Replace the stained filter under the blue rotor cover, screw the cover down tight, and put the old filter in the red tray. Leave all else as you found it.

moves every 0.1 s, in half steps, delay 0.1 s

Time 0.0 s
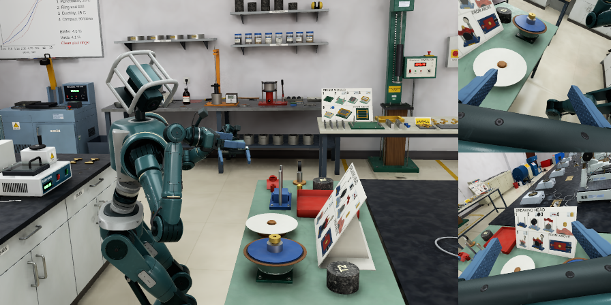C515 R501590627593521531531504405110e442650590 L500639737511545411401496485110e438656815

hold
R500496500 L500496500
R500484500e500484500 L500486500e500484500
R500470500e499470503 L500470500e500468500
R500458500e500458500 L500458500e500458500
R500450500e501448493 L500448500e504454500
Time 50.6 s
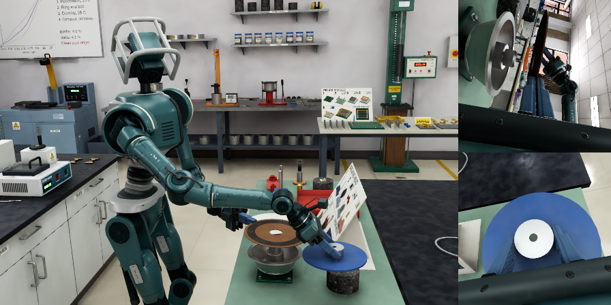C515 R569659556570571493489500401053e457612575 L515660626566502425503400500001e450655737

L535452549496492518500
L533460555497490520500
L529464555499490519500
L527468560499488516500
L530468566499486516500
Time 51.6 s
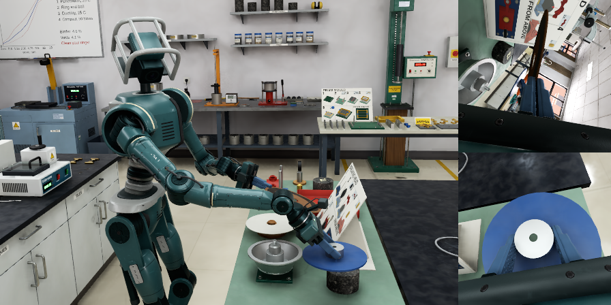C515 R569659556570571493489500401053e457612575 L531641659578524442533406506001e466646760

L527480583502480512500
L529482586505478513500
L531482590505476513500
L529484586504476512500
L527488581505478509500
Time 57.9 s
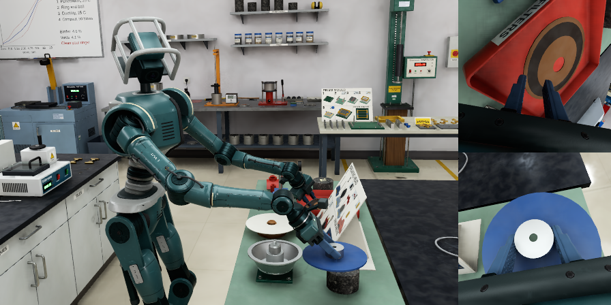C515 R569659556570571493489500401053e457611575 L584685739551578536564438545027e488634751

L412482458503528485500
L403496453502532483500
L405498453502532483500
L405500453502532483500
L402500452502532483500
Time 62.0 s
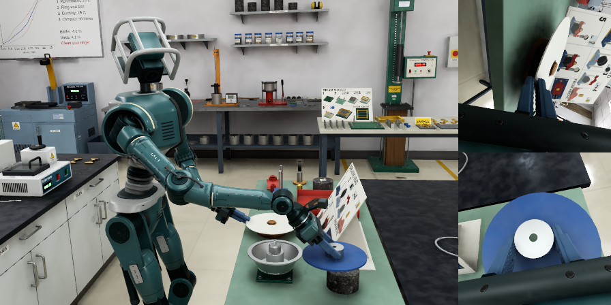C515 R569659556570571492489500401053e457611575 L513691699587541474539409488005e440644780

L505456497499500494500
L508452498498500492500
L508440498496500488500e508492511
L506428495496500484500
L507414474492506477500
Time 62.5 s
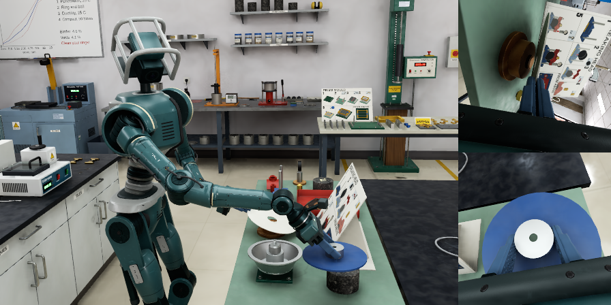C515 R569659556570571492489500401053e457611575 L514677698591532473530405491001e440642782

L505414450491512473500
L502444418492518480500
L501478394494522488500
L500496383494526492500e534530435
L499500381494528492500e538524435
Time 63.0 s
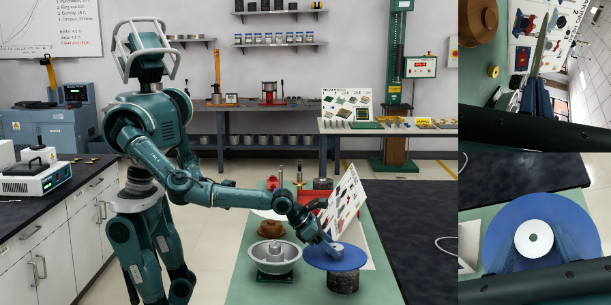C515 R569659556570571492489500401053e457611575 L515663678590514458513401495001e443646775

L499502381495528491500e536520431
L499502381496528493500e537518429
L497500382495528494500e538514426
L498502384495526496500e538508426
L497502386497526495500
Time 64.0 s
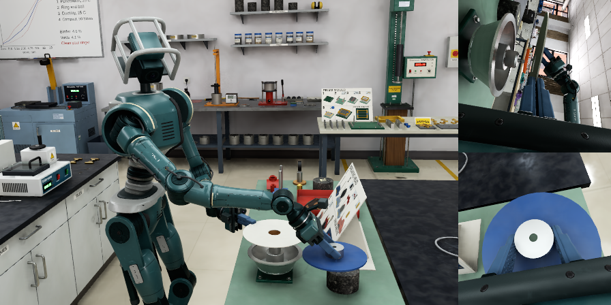C515 R569659556570571492489500401053e457611575 L514663625566501425500400499001e460652739

hold
L501500502
hold
hold
L501518502497500499500
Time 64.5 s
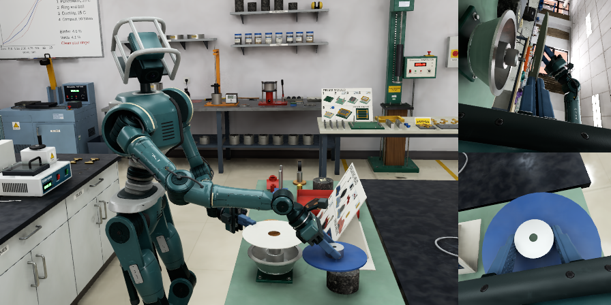C515 R569659556570571492489500401053e457611575 L514664625565501424500400499001e461651739

L504536503495500498500
L504546503
L501546502
L498542501
L498534501
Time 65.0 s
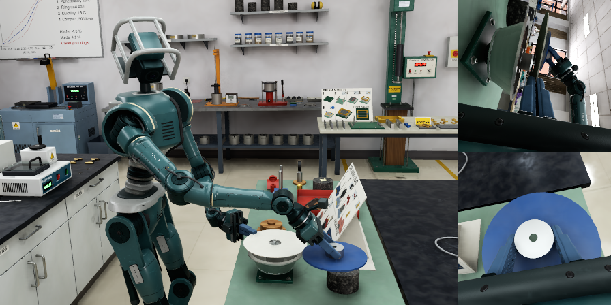C515 R569659556570571492489500401053e457611575 L515672625565499424499400501001e462651737

L500528500
L500526500
L500516500
hold
hold
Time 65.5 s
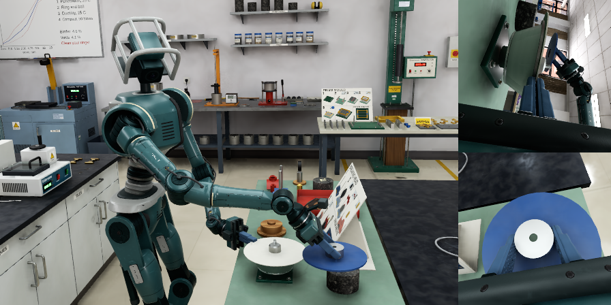C515 R569659556570571492489500401053e457611575 L515680625565499424499400501001e463650734

hold
L498500501500500500515
hold
hold
hold
L495500507
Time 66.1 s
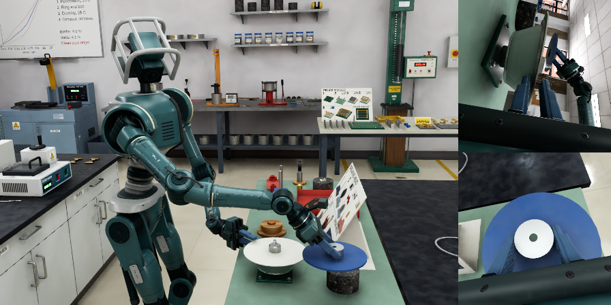C515 R569659556570571492489500401053e457611575 L515680625565499424499400501016e463650734

L484498517
R491496509500498500500 L477498525
R480498526500494500500 L476498528
R463500546500488500500 L474494527504500503540
R448500565500482500500 L470486529508498507540
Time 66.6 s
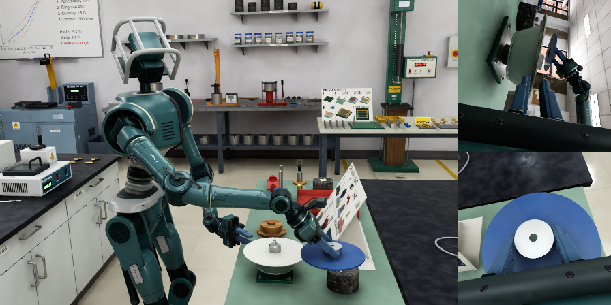C515 R567659558570571494491500400053e454612574 L511680630565499424500400501016e461651739

R441500576500478500500 L464476535512498510540
R437502583500476500500 L456466541515500512540e456504559
R436502585500476500500 L456464541516500514532
R436502585500478500500 L463470533513500511500
R435502583500478500500 L477482521508500507500
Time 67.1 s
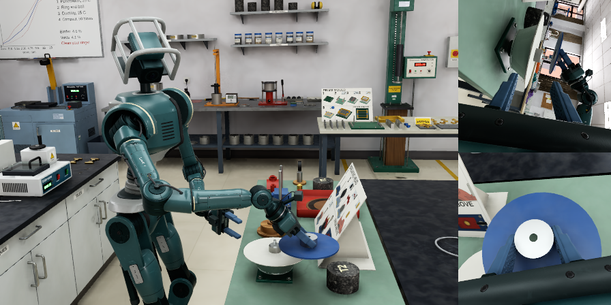C515 R554659576570571505508500400053e439616566 L502674639565513425508401491051e451653753

R435502583502476499500 L489494510
R438500580502478499500
R443500573500480500500
R453502561500482500500
R466500543500488500500
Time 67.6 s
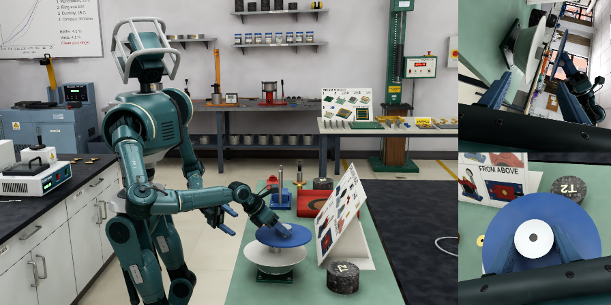C515 R537660598568571520528500404053e428617562 L498671643565520426513402485070e451652757

R480498526500492500500
hold
hold
R500498500
hold
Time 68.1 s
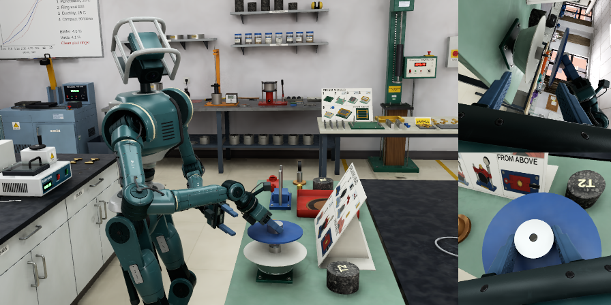C515 R531660606566571525536500407053e426617561 L498671643565520426513402485070e451652757

R498510501502500499500
R498528501504500498500
R496546502
R498550501
R498548501
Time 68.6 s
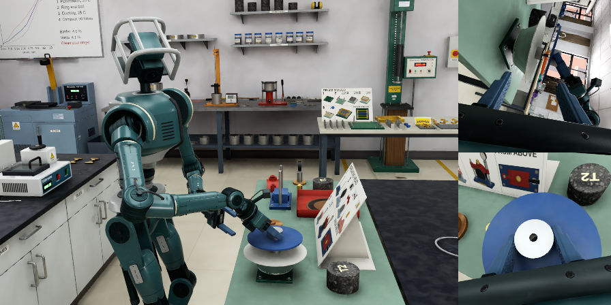C515 R531666606566570526536501407053e426619563 L498671643565520426513402485070e451652757

R500536500
R500530500
R500526500
R498520501e502502504
R498508501e502498499
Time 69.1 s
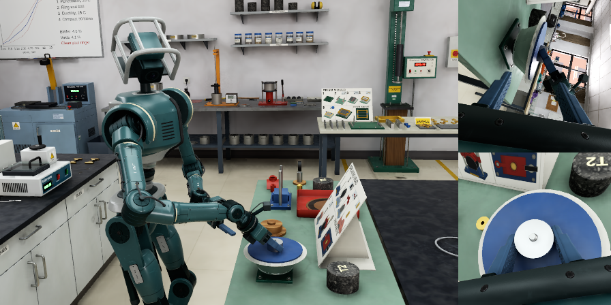C515 R531677607566570526536501407053e426623565 L498671643565520426513402485070e451652757

hold
hold
hold
R500498500500500500500
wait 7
R500500500500500500523
hold
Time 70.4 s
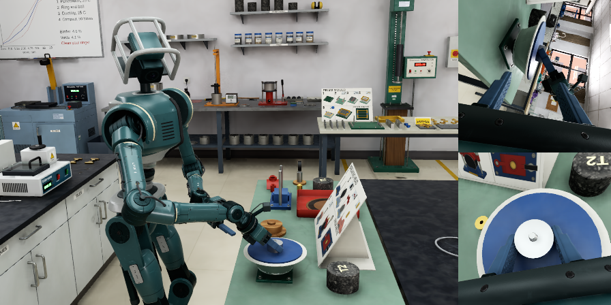C515 R531678607567570525536500407053e426623565 L498671643565520426513402485070e451652757

hold
hold
hold
hold
R497494499
R487472496502500499500
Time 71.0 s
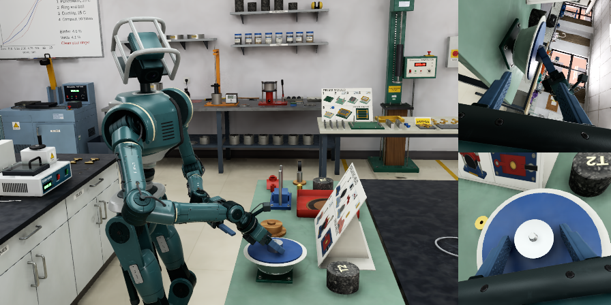C515 R531678607567570526536500407076e426623565 L498671643565520426513402485070e451652757

R478450496501498502488
R482444514492486506500
R493450538482474514500
R507464557474462520500
R517476570472454524500
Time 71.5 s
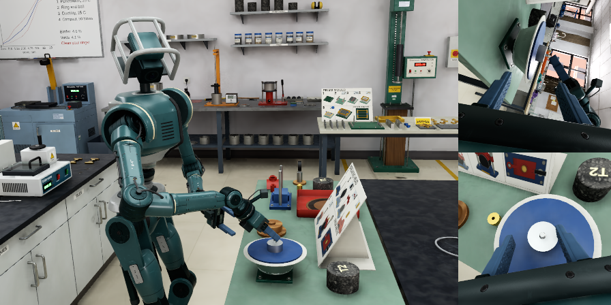C515 R527667610561575527544497410064e427617562 L497671643565519426513402485070e451652757

R519490576470452525500
R520502577467450524500
R520518577467450524500
R521532575468450526500
R520548573468450526500
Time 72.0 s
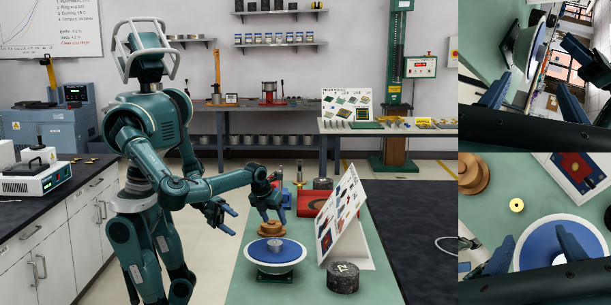C515 R533665629530593524580489441064e454615575 L497671643565519426513402485070e451652757

R519554567469454523500
R516552557474460518500
R515542546478468514500
R510532533485478510500
R508520520490486507500
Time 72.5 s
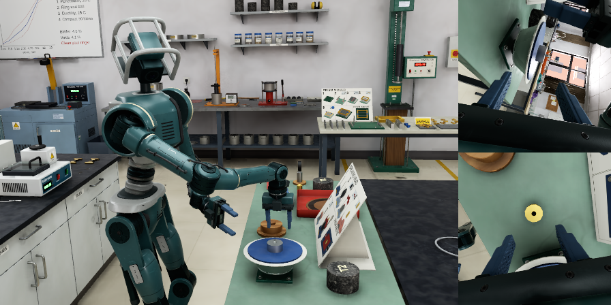C515 R537678646503600505598498479064e474613602 L498671643565520426513402485070e451652757

R505510509495492503500
hold
hold
hold
R500526500
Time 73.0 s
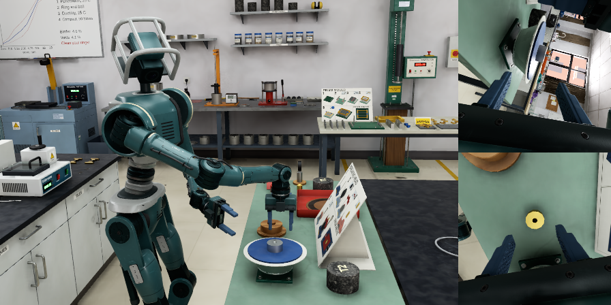C515 R539681649500600500599500486064e477612609 L497671643565520426513402485070e451652757

R499550498
R497562499
R502560499
R501552502
R500540500
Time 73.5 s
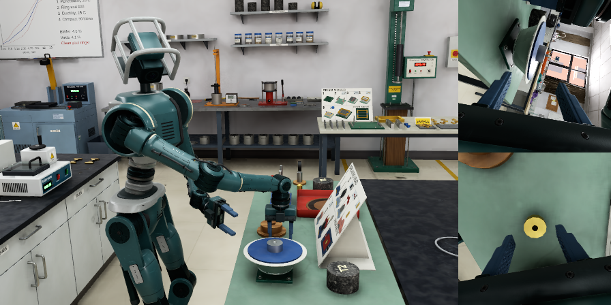C515 R538691649500600500599500486064e476616614 L498671643565520426513402485070e451652757

R500534500
R500530500
R500518500
hold
hold
